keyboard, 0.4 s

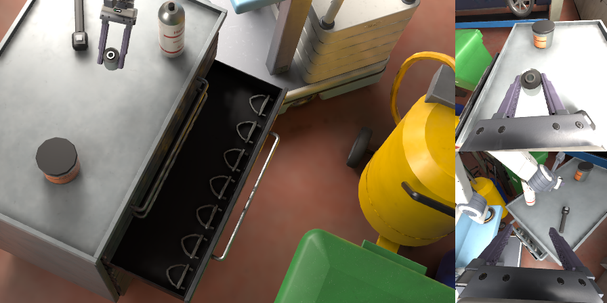R -195 1464 1191, 37 67 -64, -92 17 -35, 80. L -178 1631 806, -17 57 -80, -98 2 22, 40. Camera 1999, 6 94 33, 100 -7 0

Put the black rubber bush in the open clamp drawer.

L> d26 r24 s86 i3 e4 l1 x10
